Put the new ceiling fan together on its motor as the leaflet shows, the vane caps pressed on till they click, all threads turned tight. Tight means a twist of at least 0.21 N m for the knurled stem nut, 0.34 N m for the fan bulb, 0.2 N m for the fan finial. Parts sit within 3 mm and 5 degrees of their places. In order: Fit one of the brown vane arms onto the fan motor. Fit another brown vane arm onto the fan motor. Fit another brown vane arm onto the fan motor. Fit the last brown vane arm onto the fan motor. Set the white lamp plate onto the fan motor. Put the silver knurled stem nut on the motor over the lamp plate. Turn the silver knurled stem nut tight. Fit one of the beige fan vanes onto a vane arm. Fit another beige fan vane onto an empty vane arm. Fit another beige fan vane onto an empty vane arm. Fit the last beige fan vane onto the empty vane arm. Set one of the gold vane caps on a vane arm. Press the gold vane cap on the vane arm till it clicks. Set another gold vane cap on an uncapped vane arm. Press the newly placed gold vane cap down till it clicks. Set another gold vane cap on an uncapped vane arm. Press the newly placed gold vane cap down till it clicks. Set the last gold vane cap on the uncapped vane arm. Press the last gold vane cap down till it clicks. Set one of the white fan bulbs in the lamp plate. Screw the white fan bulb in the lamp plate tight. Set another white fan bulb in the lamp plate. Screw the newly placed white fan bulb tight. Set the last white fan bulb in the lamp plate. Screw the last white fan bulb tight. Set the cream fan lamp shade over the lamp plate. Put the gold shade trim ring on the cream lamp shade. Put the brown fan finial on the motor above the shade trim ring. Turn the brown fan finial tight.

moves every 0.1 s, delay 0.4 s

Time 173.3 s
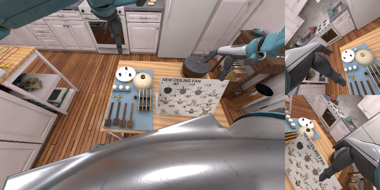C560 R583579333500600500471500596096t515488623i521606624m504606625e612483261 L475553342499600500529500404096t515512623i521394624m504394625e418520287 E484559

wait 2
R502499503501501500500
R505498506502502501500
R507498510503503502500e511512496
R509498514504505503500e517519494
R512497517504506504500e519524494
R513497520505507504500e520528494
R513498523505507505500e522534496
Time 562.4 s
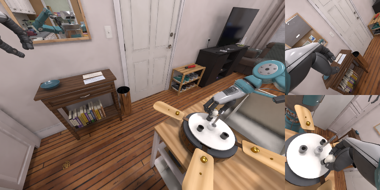C540 R585587326504600502402504521028t514523625i521566626m504568626e631542257 L403519332498594534505534406026t515474624i521432625m505432625e369524245 E500539

R500500502500547500500t502512497i499490497
R500500502500545500500
R500500502501536500500
R500499501501519500500
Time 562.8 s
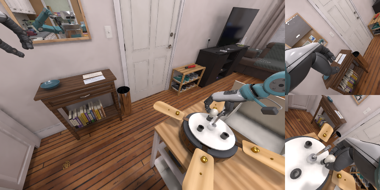C540 R585587326505600499442504582028t514523624i521565626m504567626e634542247 L403519332498594534505534406026t515474624i521432625m505432625e369524245 E500539

hold
R500499500500501500500t503513497
hold
hold
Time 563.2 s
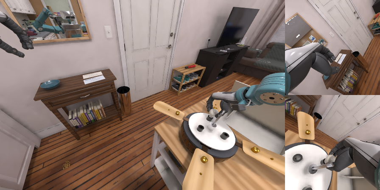C540 R585587327504600497487503599029t514523624i521565625m504567626e634542248 L403519332498594534505534406026t515474624i521432625m505432625e369524245 E500539

Rt502507499i500495499m500499500
R500500500500498501500t500501500i500499500m500499500
R501500500500486501500t500499500i500501500m500501500
R501500499500472502500t500498500i500502500m500502500
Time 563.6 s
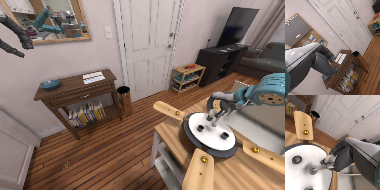C540 R585587327504600497489503599029t515523624i521565625m504567626e634542248 L403519332498594534505534406026t515474624i521432625m505432625e369524244 E500539

R502500499500462502500t499498500i500502500m500503500
R503500499500457502500t499497500i500502500m500503500e500498501
R503500500500454502500t499498500i500502500m500503500
R502500500501452502500t500500499
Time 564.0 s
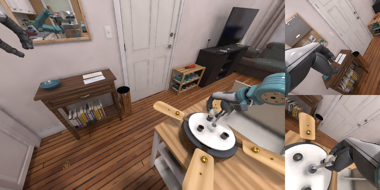C540 R585587327503600498469503595032t515521624i521567626m504568626e634542246 L403519332498594534505534406026t515474624i521432625m505432625e370524245 E500539

R501501499501449502500t500501500i500501499
R501501500500446501500
R500500500500443500500i499499499e479501546
R499500501500442500500
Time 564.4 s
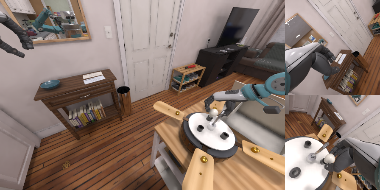C540 R586587327501600499417501556038t514519624i521571626m504572626e633542250 L403519332498594534505534406026t515474624i521432625m505432625e369524245 E500539

R500499501500444500500
R500500500500450500500i500498500
R500500500500460499500e477496528
R500500500500478499500i500498500
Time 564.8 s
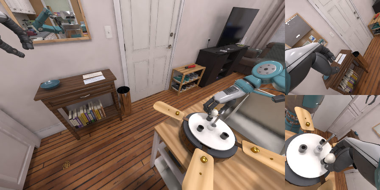C540 R586587327500600500402500478037t514520624i521571625m504572626e625543268 L403519332498594534505534406026t515474624i521432625m505432625e369524245 E500539

Ri500498500
hold
hold
Rt501505500i501500500m500495499
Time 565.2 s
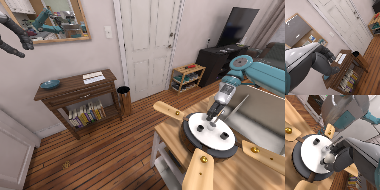C540 R586587327499600500430499429037t514520624i521571625m504572626e616543279 L403520332498594534505534406026t515474624i521432625m505432625e370524244 E500539

Rt501506500m500494499
hold
R501501500500502500500t500502500m500499500
R501501500500514500500t500504499i499496499
R500500500500528500500t501508498i499493499m500497499
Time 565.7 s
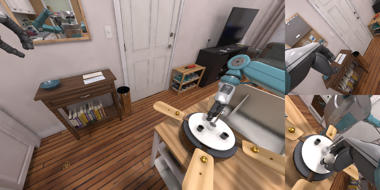C540 R586587327499600500430499429034t515522625i521571625m504570625e615543280 L403519332498594534505534406026t515474624i521432625m505432625e369524245 E500539

R501500499500542500500t501512497i499492498m500496498
R501500499500552500500t501509498i500494499
R500500499500557500500t501509498i500493499e529496452
R500499500500557500500t502510498
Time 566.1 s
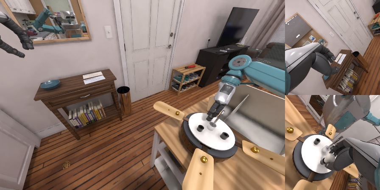C540 R586587327500600500421500439030t515524624i521570625m504569625e619543276 L403519332498594534505534406026t515474624i521432625m505432625e370524244 E500539

R500499500501556500500
R500499499501555500500i499493498
R500499499501552501500
R500500500501548501500
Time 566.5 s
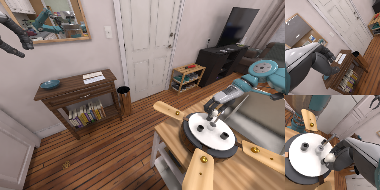C540 R586587327501600500401501510028t514526624i522569625m504568625e630542258 L403519332498594534505534406026t515474624i521432625m505432625e369524245 E500539

R499499500500546501500
R499499500500544501500
R500499500501536501500
R500499500501519500500
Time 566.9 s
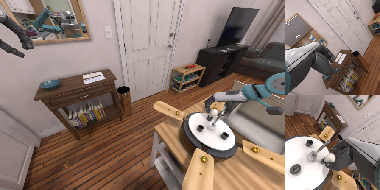C540 R586587326501600500430501571028t515526624i521569625m504568625e634542246 L403519332498594534505534406026t515474624i521432625m505432625e369524245 E500539

Rt502508499i499494499m500497500
Rt501506499i500495499m500498500
hold
hold
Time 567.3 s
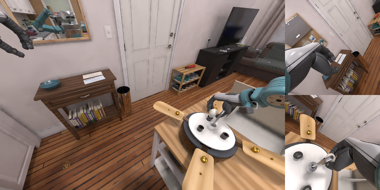C540 R586587326500600500487500599028t515526624i521569625m504568625e635542244 L403519332498594534505534406026t515474624i521432625m505432625e369524244 E500539

Rt501505499i499496499
R500499500500498500500t500502500i500499500m500499500
R500499500500486500500t500499500i500501500m500501500
R500499500500472500500t500499500i500501500
R500500500500462500500t500498500i500502500m500502500
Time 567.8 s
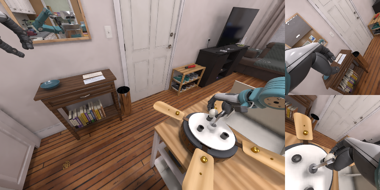C540 R586587326500600500488500599029t515525624i522570625m504568625e635542245 L403519332498594534505534406026t515474624i521432625m505432625e369524245 E500539

R501501500500457500500t500498500i500502500m500503500
R501501500500454500500t500498500i500502500e496498517
R500500501500450500500t500498500m500502500
R500499501500447500500i500499500
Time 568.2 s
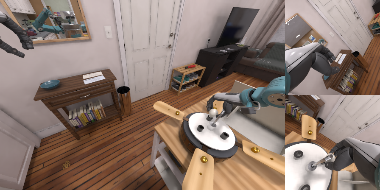C540 R586587326500600500468500595032t515524625i522571625m504569625e635542243 L403519332498594534505534406026t515474624i521432625m505432625e369524245 E500539

R499500500500445500500i500499500
R499500500500443500500
R499500500500442500500e473500549
R499500501500445500500
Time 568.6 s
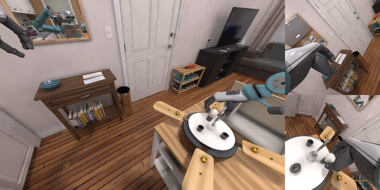C540 R586587327500600500411500547036t515521625i521573625m504572625e632542254 L403519332498594534505534406026t515474624i521432625m505432625e369524245 E500539

R500500501500450499500
R500501500500461499500
R500500500500479499500
hold
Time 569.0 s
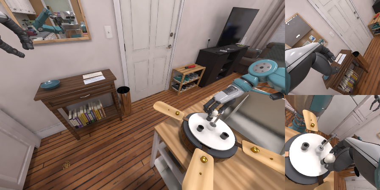C540 R586587327499600500406499466036t515521625i521572625m504572625e621543273 L403519332498594534505534406026t515474624i521432625m505432625e369524244 E500539

hold
hold
Rt500505500i500495500m500495500
Rt500506500
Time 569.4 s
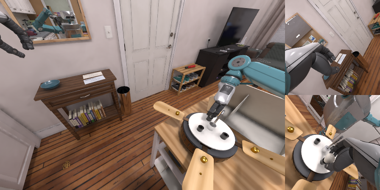C540 R586587327499600500430499428036t515521625i521572625m504572625e615543280 L403520332498594534505534406026t515474624i521432625m505432625e369524244 E500539

Ri500494500m500495500
R501501500500503500500t500501500i499500500m500494500
R501501500500514500500t501505499i499496499m501498499
R501501500500528500500t501509498i499493498m501498499e517498480
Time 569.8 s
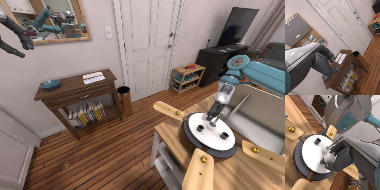C540 R586587327500600500430500428031t515524625i522571626m504569626e615543280 L403519332498594534505534406026t515474624i521432625m505432625e369524245 E500539

R501500499500543500500t501513497i500490498m501497498
R501500499500553500500
R501499499500557500500
R501499499500557500500
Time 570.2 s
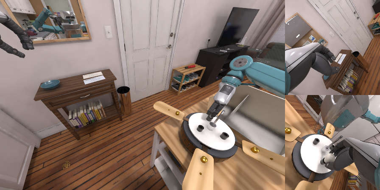C540 R586588327500600500417500444029t515525625i521570626m504568626e619543276 L403520332498594534505534406026t515474624i521432625m505432625e369524244 E500539

R500500499500557501500t503511498
R500499499501556501500
R500499499501552501500
R500499499501548501500
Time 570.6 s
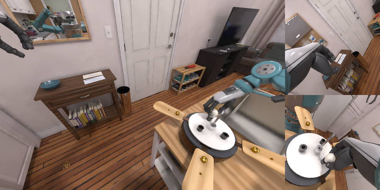C540 R586588327501600500402501520028t514526624i522569626m504568625e630543258 L403519332498594534505534406026t515474624i521432625m505432625e369524244 E500539

R499499499500546501500
R499499500500545500500
R499499500501536500500
R499499500501519500500
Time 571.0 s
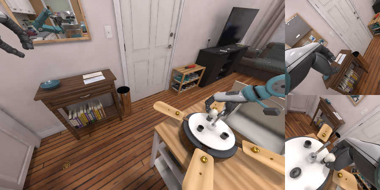C540 R586588326500600500443500582028t514526625i522569626m504568625e635542244 L403519332498594534505534406026t515474624i521432625m505432625e369524245 E500539

Rt503510498i499492498
Rt503508498i499493498m500497499
Ri499494498
hold
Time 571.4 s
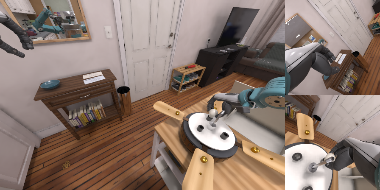C540 R586588326500600500488500599028t514526625i522569626m504568625e635542245 L403519332498594534505534406026t515474624i521432625m505432625e369524245 E500539

Rt502507499i500495499m500498500
Rt501503500i500498500m500499500
R500499500500499500500t500499500i500501500m500501500
R500499500500487500500t500499500i500501500
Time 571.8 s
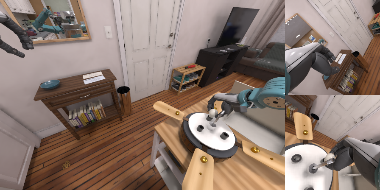C540 R586588326500600500488500599028t515525624i521569625m504567625e634542245 L403519332498594534505534406026t515474624i521432625m505432625e369524244 E500539

R500500500500474500500t500498500i500502500m500502500
R500500500500463500500t500498500i500502500m500503500
R501500500500457500500t500497500i500503500m500504500e500496505
R501500500500454500500m500503500
R500499501500451500500i500501500
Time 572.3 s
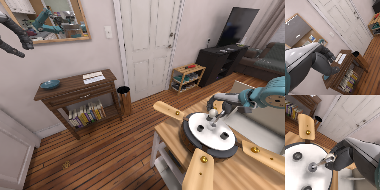C540 R586588326500600500470500595032t515523625i521571626m504569626e635542244 L403519332498594534505534406026t515474624i521432625m505432625e369524245 E500539

R500501500500448500500i500499500
R500500501500445500500t500500499
R499500500500443500500t500501500
R499500500500442500500
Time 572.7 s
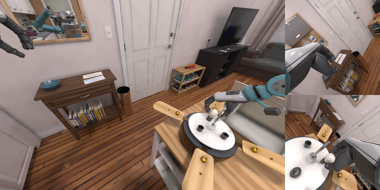C540 R586588327500600499418501557038t515521625i521574626m504573626e633541249 L403519332498594534505534406026t515474624i521432625m505432625e369524245 E500539

R499500501500444500500e471498544
R499500500500449500500
R500500500500460499500
R501501500500478499500
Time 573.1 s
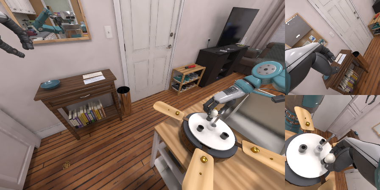C540 R586588327500600500401500489037t515521624i521573626m504573626e628543262 L403519332498594534505534406026t515474624i521432625m505432625e369524245 E500539

hold
R500500500500499499500
hold
R500500500t500505500i500495500m500495500
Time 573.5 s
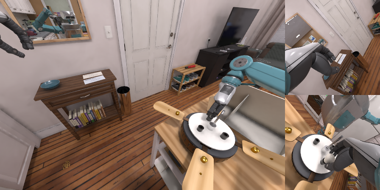C540 R586588327499600500429499429036t515521625i521573626m504573626e616543279 L403519332498594534505534406026t515474624i521432625m505432625e370524244 E500539

Rt500506500i500494500m500494500
Rt500506500i500494500
Rt500501500i500499500
R500500500500504500500t501506499i499495499m500498499
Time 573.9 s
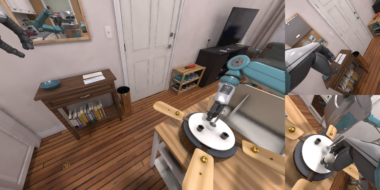C540 R586588327500600500430500429035t515522625i521572626m504572626e615543280 L403519332498594534505534406026t515474624i521432625m505432625e369524245 E500539

R501500500500517500500t501510497i499492498m500497498
R501500500500531500500t501514496i499490497m500496498
R501500500500545500500e526499466
R500500500500553500500m500496499
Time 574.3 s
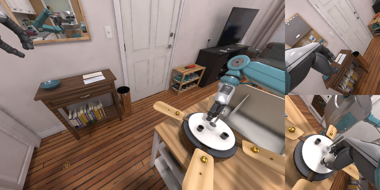C540 R586588327500600500428500430030t515524625i521570626m504568626e616543279 L403519332498594534505534406026t515474624i521432625m505432625e369524245 E500539

R500499499500557500500
R501499499501558500500
R500499500501557501500
R500499500501555501500
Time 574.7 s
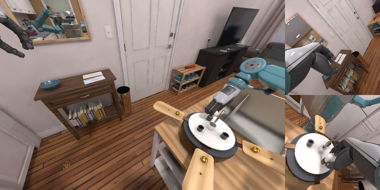C540 R586588327501600500402500482028t514526624i521569625m504568625e625543267 L403519332498594534505534406026t515474624i521432625m505432625e369524245 E500539

R500499500501551501500
R500499500501547500500
R500499500500545500500
R500499500500544501500
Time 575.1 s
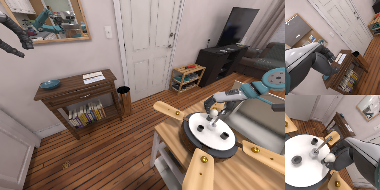C540 R586588326501600499420501561028t514526624i521569625m504568625e634542248 L403519332498594534505534406026t515474624i521432625m505432625e369524245 E500539

R500499501501533501500
R500499501501516500500
hold
hold
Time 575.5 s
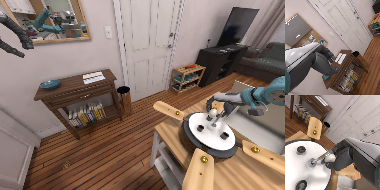C540 R586588326500600499475501597028t514526624i521569625m504568625e635542244 L403519332498594534505534406026t515474624i521432625m505432625e369524245 E500539

Rt502512498
Rt501506499i500496499m500498499
R500499500500497500500t499500500i500501500m500501500
R500499500500486500500t500499500
